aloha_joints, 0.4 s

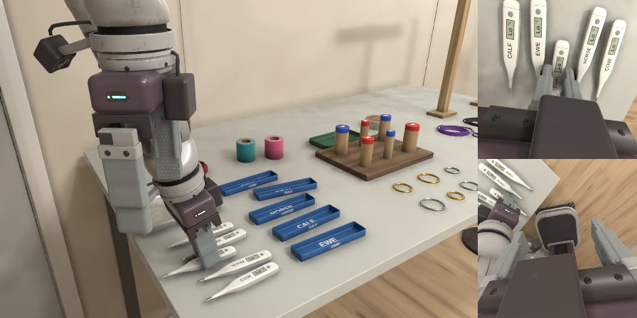R joints -15 39 28 77 0 36 15, 493 -72 991, 0 0 -100, 0 -100 0, 94. L joints -20 63 48 44 -32 21 86, 506 73 802, 19 13 -97, 60 -80 1, 18. Torso joints 841. Camera 622 -385 1168, -12 91 -41, 99 12 -2
[-0.346, 1.094, 0.836, 0.761, -0.551, 0.362, 1.504, 0.19, -0.265, 0.687, 0.495, 1.339, -0.001, 0.621, 0.266, 1.00, 0.841]

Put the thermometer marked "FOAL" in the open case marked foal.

[-0.268, 0.954, 0.840, 0.880, -0.517, 0.353, 1.375, 0.16, -0.266, 0.688, 0.494, 1.338, -0.001, 0.622, 0.267, 1.00, 0.841]
